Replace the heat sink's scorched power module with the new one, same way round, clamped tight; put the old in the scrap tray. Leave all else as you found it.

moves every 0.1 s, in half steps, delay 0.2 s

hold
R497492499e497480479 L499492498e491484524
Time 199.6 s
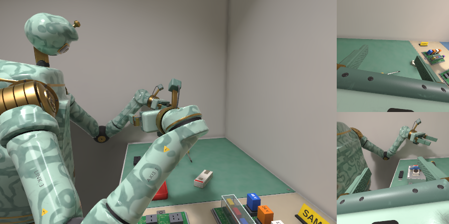C511 R488531397460507591591498541110e459574323 L513549486588529463466485407110e409579504

R497476499e494444450 L496476498e478452557
R495462499e493416441 L495460499e473426567
R495498503e501512513 L497500499497500499500
hold
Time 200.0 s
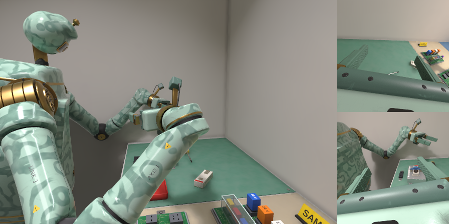C511 R488531397459507591591500541110e458567315 L513548485588529463466485407110e408577507

L500500500
R499498498
hold
B500499500
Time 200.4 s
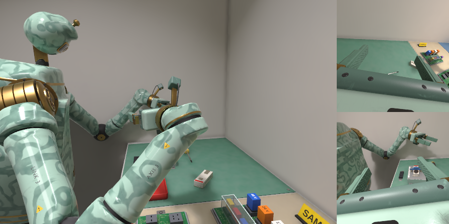C511 R488530397460507591591498541110e459571320 L513548485588529462465484408110e408577506

B501493505
B502482514
B504470523
B505460531
B507453537
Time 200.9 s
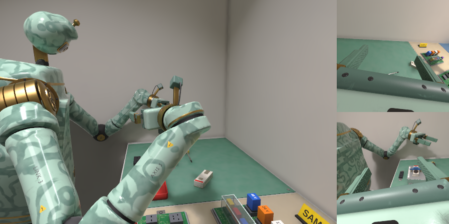C511 R490530397457507590590498543110e466571317 L513548485589529465468484407110e408577502

B508448541
B509444544
B509444544
B508446542
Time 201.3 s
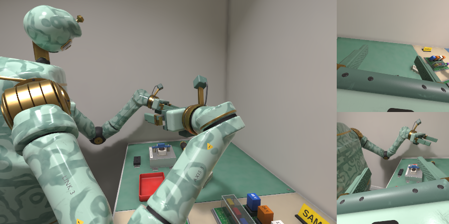C511 R505530391446507584584498555110e489571310 L516548482593529477481484403110e409577486

B507451539
B506458533
B505467526
B503478517
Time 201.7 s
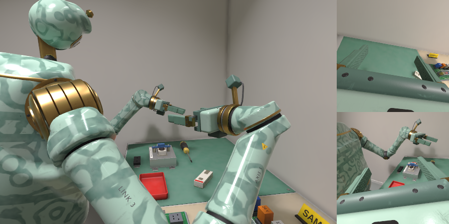C511 R517530389437507577577498563110e511571307 L518548480595529487491484402110e412577472

B501490508
hold
hold
hold
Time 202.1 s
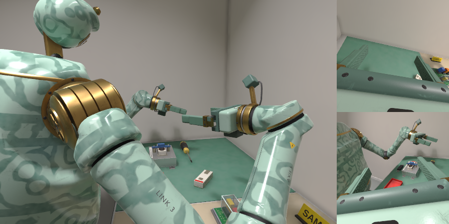C511 R522530388434507574575498567110e518571306 L519548480595529491495484401110e413577468

hold
hold
hold
hold
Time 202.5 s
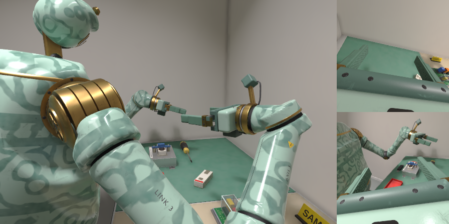C511 R521530388434507575575498567110e518571306 L519548480595529491495484401110e413577468

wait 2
R498498504499498503500
R497496511499496505500
R495496519496492509500e514492512
R493494527495488515500e521486516
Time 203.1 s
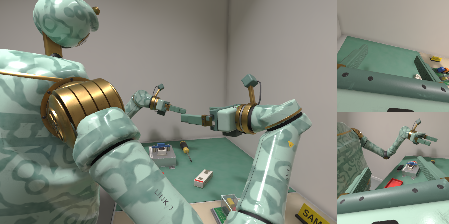C511 R521530390432506573574500568110e518571307 L519548480595529491495484401110e413577468

R494494536491486520500e526484524
R492496545487486522500e530482531
R491496552484484524500e533478532
R491500554478484525500e535470535
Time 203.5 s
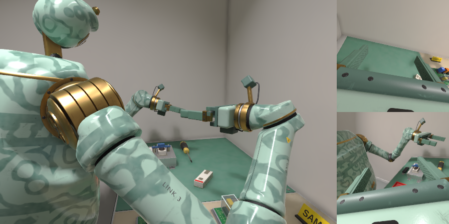C511 R520529396426502567567512574110e524568312 L519548480595529491495484401110e413577468

R493504558473486525500e535466535
R494510560469488526500e535462535
R499516561466490525500e536458532
R504522561463494524500e533454529
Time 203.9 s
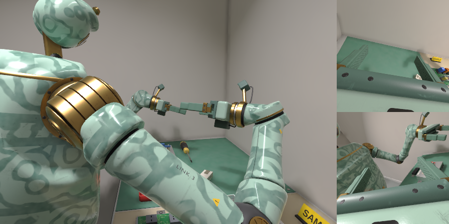C511 R518530409418498557553537577110e532561320 L519548480595529491495484401110e413577468

R510528557461498521500e530452527
R516532551459502517500e527450521
R522536545460506515500e524452516
R529538536462510511500e519454512
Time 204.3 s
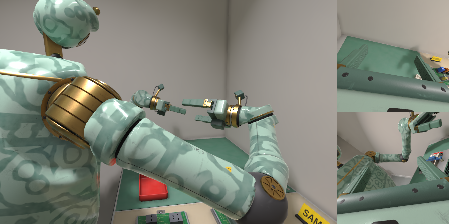C511 R520535421416499554541565564110e538550327 L519548480595529491495484401110e413577468

R533536529466512509500e515458510
R534532522469514507500e513462506
R533528516474514506500e511468503
R529520510480512505500e508472502
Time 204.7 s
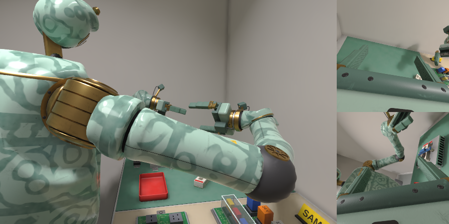C511 R527544429421508560538584538110e542541329 L519548480595529491495484401110e413577468

R523514507485508502500e507480503
R514510503491506501500e504488502
R505504501
hold
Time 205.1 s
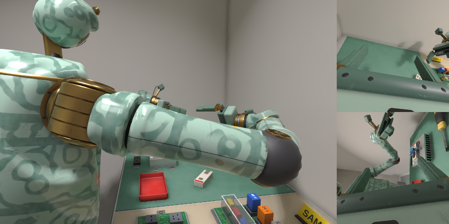C511 R533548431424513564537589526110e543537330 L519549480595529491495484401110e413577468

hold
hold
hold
hold
R499498498
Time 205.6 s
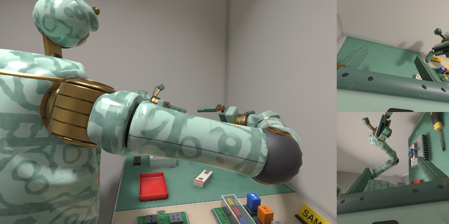C511 R533548431425513565537589525110e543537330 L519548480595529491495484401110e413577468

hold
R497498499
R497498499
hold
R499498498
L499498498
L501496495501502497500
L506492487501506495500
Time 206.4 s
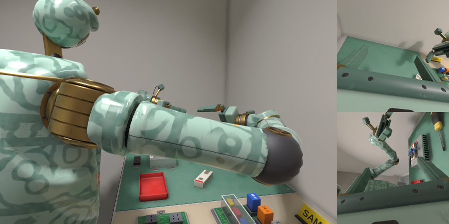C511 R533548431425513565537589525110e543537330 L519548480595529491495484401110e413577468

L512488481501508490500e503500498
L516482472501510486500e504500500
L517476466503512482500e507500496
L521470462503514477500e509500492
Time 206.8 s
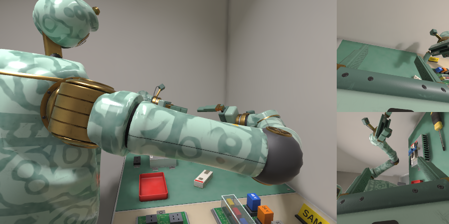C511 R533548431425513565537589525110e543537330 L522546476597522486489486402110e413577468

L522466459501514474500e511500491
L523462456499514470500e511502491
L523456456497514467500e513502490
L522450459493510465500e514500489
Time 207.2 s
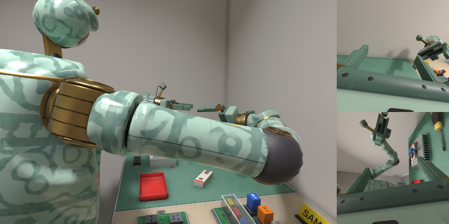C511 R533548431425513565537589525110e543537330 L528538466597501475475490404110e416578466

L518448464490506464500e514500489
L518448471487502463500e515502486
L519452484483496464500e517502485
L520458498478488467500e516502484
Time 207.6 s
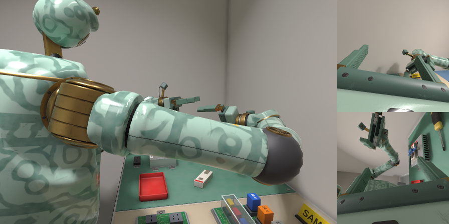C511 R533548431425513565537589525110e543537330 L532527459592473473470490405110e419577463

L521468508474482471500e518500483
L524484521472476477500e519500482
L528504532470470488500
L532528539467466499500e518500480
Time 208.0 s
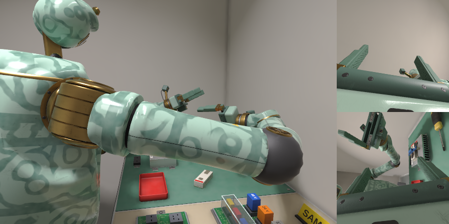C511 R533548431425513565537589525110e543537330 L537522462588454491479479405110e423577460

L534550542466464509500e521500476
L538576540465462523500e521498481
L538598536465464535500e521494485
L534616526466468544500e522490489
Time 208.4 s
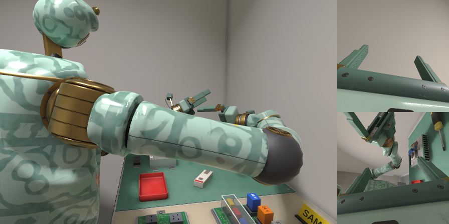C511 R533548431425513565537589525110e543537330 L545532470589462526507456411110e427577456

L526622517466474548500e523484496
L519620512464480549500e525478504
L511612507461484549500e527472510
L503602505459486548500e528466516
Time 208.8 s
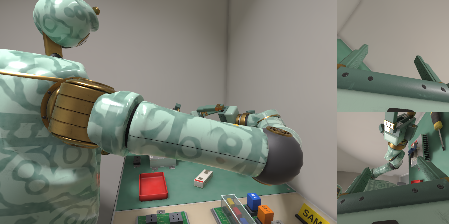C511 R533548431425513565537589525110e543537330 L551562474587508549545443431110e432574455

L495588508459486545500e529460522
L486572511459484541500e527456526
L476560514460482538500e525452527
L469548514461480537500e524448525
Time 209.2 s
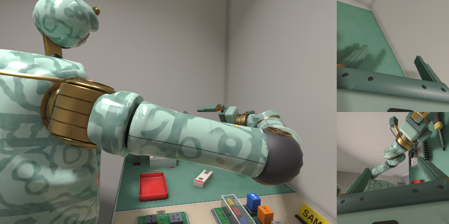C511 R533548431425513565537589525110e543537330 L550578476574545550567444451110e438566459

L462536511466478537500e523448523
L458526511469478535500e520450523
L455518510471480533500e519450521
L452508510474480531500e516450519
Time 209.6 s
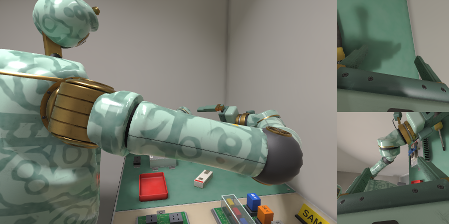C511 R533548431425513565537589525110e543537330 L542587479551573545586455477110e443555464

L452500510479480531500e515452517
L454494509481482530500e514456512
L456490508483484526500e511460510
L459482506486486523500e508460509
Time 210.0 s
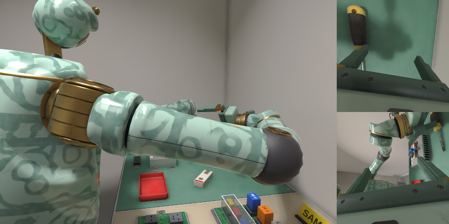C511 R533548431425513565537589525110e543537330 L532587481526589538596474496110e446545468

L463480504486488520500e508462509
L467480503488488519500e508468505
L471480506491490517500e505472504
L474480504492492514500e503474505
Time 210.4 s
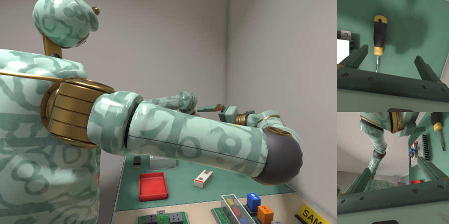C511 R533548431425513565537589525110e543537330 L523583482506595530599491508110e447537470

L479482503493494511500e502478503
L482484501495494508500e502484503
L487488501497496507500e501488502
L491492501498498504500
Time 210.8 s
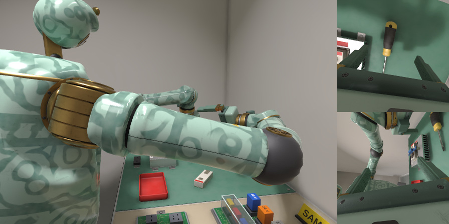C511 R533548431425513565537589525110e543537330 L519579483498597526599498513110e448533471

L496494500
hold
hold
L497512499500498500487
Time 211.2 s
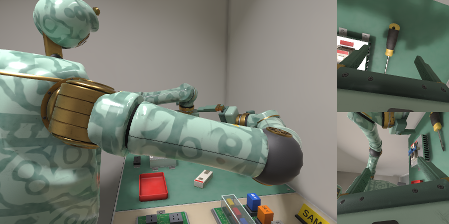C511 R533548431425513565537589525110e543537330 L518579483497597525599500513110e448532471

L497530499498498501460
L496550500499498503471
L496564500501498502486
L494564501500498500500
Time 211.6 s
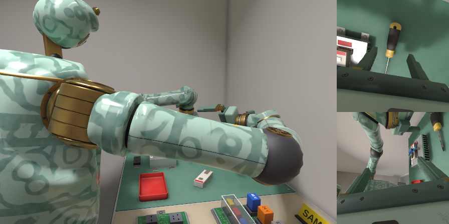C511 R533548431425513565537589525110e543537330 L518587483495597524599501515057e448535470

L495554503
L496536505
L499520503
hold
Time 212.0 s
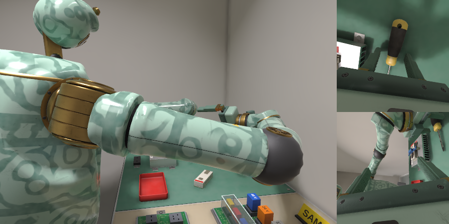C511 R533548431425513565537589525110e543537330 L517597484495597524599501516056e447540469

hold
hold
L498498501500500500460
L497498499500500500460
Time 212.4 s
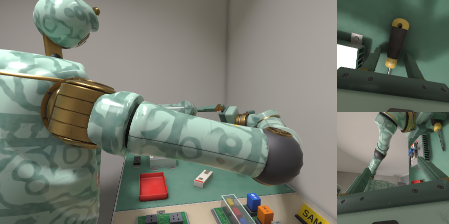C511 R533548431425513565537589525110e543537330 L517598484495597524599501516055e447541469

L499498498500500500460
hold
hold
hold
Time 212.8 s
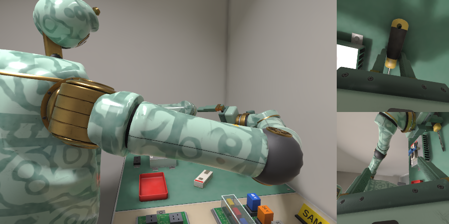C511 R533548431425513565537589525110e543537330 L517598484495597524599501516030e447541469

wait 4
R497492499 L497490499
R497476499501500497500e490504503 L499474498502500499500e498492485
R499462498e481500507 L500458500e499482468
R498458497e478490511 L499454498e503472461
R499470498e481490511 L497466499e504474463
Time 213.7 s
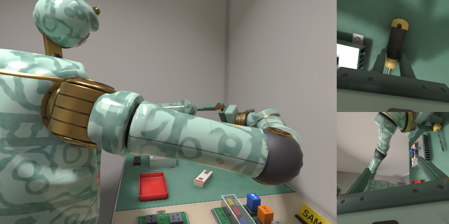C511 R533544431425514565538589525110e541537330 L517594484495597524599501515030e447539466

R501486502498500501500e486500511 Le506490466
Re492506507
R500502500 L500502500
hold
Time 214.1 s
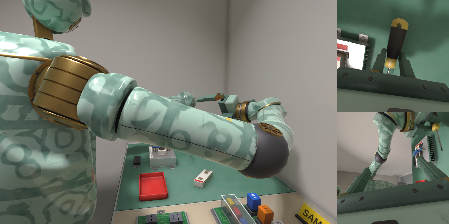C511 R533539431425514564538589525110e538536332 L517589484495597524599501515030e448536459

hold
L499494498
L499486498500502500500
R499500498500500500495 L500474496500508500500
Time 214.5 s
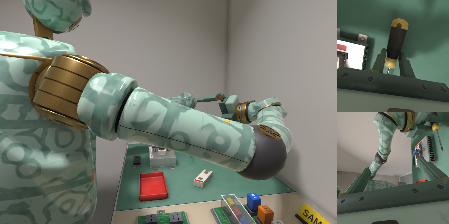C511 R533539431425514564538589525110e538536332 L517589484495597525599501515030e448536459

R499502498 L496462486504522500500
R499504498500498500493 L496456477510538501500
R501506497 L495458468514556503500
R502508496499496498492 L493464460516568507500
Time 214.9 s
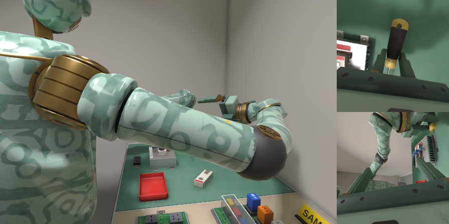C511 R533540431425514564538589525098e538536332 L517583482499596527600500503030e445538462

R502512496 L494466455517572506500e476532510
R501510497497496499493 L495468452517574506500
R501510497497496499500 L495470452518576508500
R501510497499496498492 L495470452518578508500
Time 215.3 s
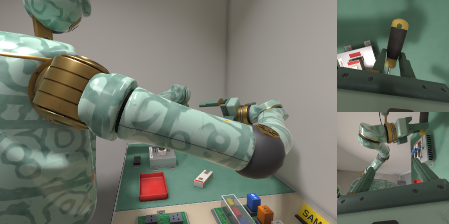C511 R534542430423515562538589525083e538536334 L516574473515592537586507449030e439545465

R501512497499498498500 L495470452517576506500
R501510497497498499493 L494470450517576506500
R502510496497496499500 L494470447517576506500
R503510498499496498492 L494468447519576505500
